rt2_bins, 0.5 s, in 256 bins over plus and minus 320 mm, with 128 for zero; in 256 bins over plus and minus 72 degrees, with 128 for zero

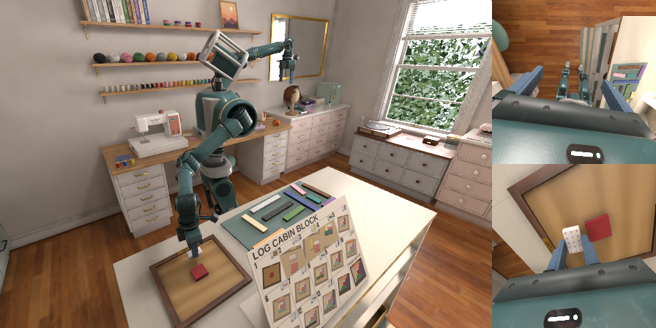R -275 -563 917, 0 1 -100, 8 -100 -1, 29. L 513 117 1385, 0 0 -100, 0 -100 0, 110. Base. Camera -339 -1169 1555, 36 82 -45, 91 -41 0

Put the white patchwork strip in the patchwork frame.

0 122 124 126 128 128 140 202 128 128 128 128 128 128 0 128 128 128
